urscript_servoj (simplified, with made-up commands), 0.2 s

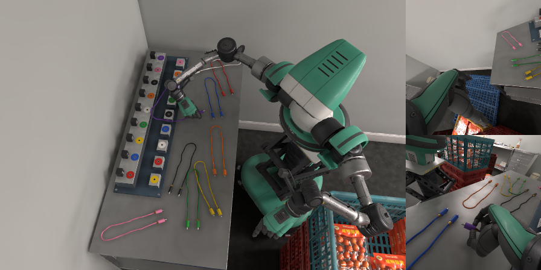R joints 109 76 -111 81 -44 94 108, 394 -388 29, -46 7 -88, 15 99 0, 1, tips 18 35 106, 18 58 108, 6 44 63, -10 41 57, -22 41 52. L joints 113 65 -61 101 81 -97 33, 519 310 316, 0 0 -100, -100 0 0, 72, tips 15 12 123, 16 -105 124, 6 -43 74, -10 -40 66, -22 -39 60. Torso joints 191. Base. Camera 846 467 1412, -25 -45 -86, -86 51 -2
right: servoj([1.8962, 1.3342, -1.9396, 1.4135, -0.7655, 1.6434, 1.8878])
right: rq_move(252)
right: set_thumb([0.018, 0.035, 0.106])
right: set_index([0.018, 0.058, 0.108])
right: set_middle([0.006, 0.044, 0.063])
right: set_ring([-0.010, 0.041, 0.057])
right: set_little([-0.022, 0.041, 0.052])
left: servoj([1.9638, 1.1397, -1.0691, 1.7635, 1.4108, -1.6966, 0.5684])
left: rq_move(64)
left: set_thumb([0.015, 0.012, 0.123])
left: set_index([0.016, -0.105, 0.124])
left: set_middle([0.006, -0.043, 0.074])
left: set_ring([-0.010, -0.040, 0.066])
left: set_little([-0.022, -0.039, 0.060])
set_torso([0.191])
set_base([0.000, 0.000, 0.0000])

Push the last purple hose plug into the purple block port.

right: servoj([1.9653, 1.4421, -1.8991, 1.5328, -0.8351, 1.6577, 1.9786])
right: rq_move(255)
right: set_thumb([0.019, 0.047, 0.099])
right: set_index([0.021, 0.045, 0.099])
right: set_middle([0.006, 0.045, 0.063])
right: set_little([-0.021, 0.041, 0.051])
left: servoj([1.9641, 1.1409, -1.0685, 1.7654, 1.4115, -1.6970, 0.5691])
left: rq_move(65)
left: set_index([0.016, -0.106, 0.124])
left: set_ring([-0.010, -0.040, 0.067])
left: set_little([-0.021, -0.039, 0.060])
